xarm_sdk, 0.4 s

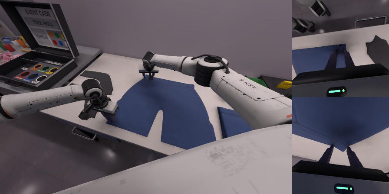R 729 -199 850, 49 -14 -86, 29 96 1, 55. L 433 109 834, 1 0 -100, 52 85 1, 26. Base. Head -15 52. Camera 142 -20 1360, 60 -16 -79, -26 -97 0
right.set_servo_cartesian([729.0, -198.7, 850.5, 179.6, 30.3, 163.0])
right.set_gripper_position(368)
left.set_servo_cartesian([432.5, 108.9, 834.5, 179.7, 0.4, 148.5])
left.set_gripper_position(173)
base.move(0.0, 0.0, 0.0)
head.move(-15.1, 52.0)

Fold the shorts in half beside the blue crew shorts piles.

right.set_servo_cartesian([729.2, -198.7, 850.2, 179.6, 30.3, 163.0])
left.set_servo_cartesian([429.1, 105.6, 831.0, 179.8, -0.1, 148.5])
left.set_gripper_position(87)
base.move(-0.2, 0.0, 0.0)
